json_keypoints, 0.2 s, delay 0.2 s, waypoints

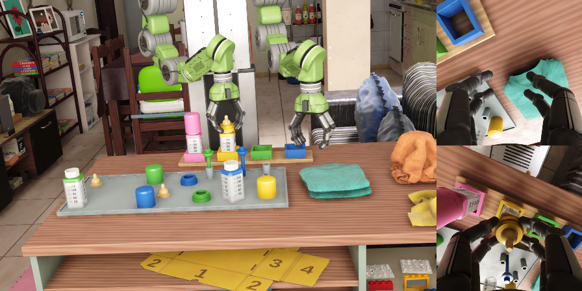R 389 25 117, 0 0 -100, -32 95 0, 32, tips 19 -24 145, 18 23 145, -18 25 146, -18 -24 146. L 553 279 99, 0 0 -100, 50 86 0, 57, tips 18 37 147, 18 -36 147, -18 -36 147, -18 36 147. Base. Camera 2099 88 594, -95 -5 -30, -3 100 -8
{"right": {"points": [388.6, 25.2, 237.2, 396.7, 0.9, 117.1, 380.4, 49.8, 117.2], "thumb": [19.2, -24.1, 145.4], "index": [18.4, 23.4, 145.3], "middle": [-18.4, 24.8, 145.8], "ring": [-18.4, -24.2, 145.8]}, "left": {"points": [552.5, 279.6, 219.3, 571.9, 312.6, 99.3, 533.3, 246.2, 99.3], "thumb": [18.4, 36.5, 146.8], "index": [18.4, -36.3, 146.8], "middle": [-18.4, -36.3, 146.9], "ring": [-18.4, 36.1, 146.9]}, "base": [0.0, 0.0, 0.000]}

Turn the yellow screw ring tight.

{"right": {"points": [388.2, 24.4, 235.2, 397.0, -0.1, 115.0, 380.1, 50.8, 115.3], "thumb": [19.2, -25.1, 145.3], "index": [18.4, 24.7, 145.4], "middle": [-18.4, 26.6, 146.0], "ring": [-18.4, -25.8, 146.1]}, "left": {"points": [553.0, 279.2, 219.3, 573.0, 315.4, 99.3, 532.1, 243.4, 99.3], "thumb": [18.4, 39.5, 146.8], "index": [18.4, -39.3, 146.8], "middle": [-18.4, -39.3, 146.9], "ring": [-18.4, 40.0, 146.9]}, "base": [0.1, -0.1, 0.000]}
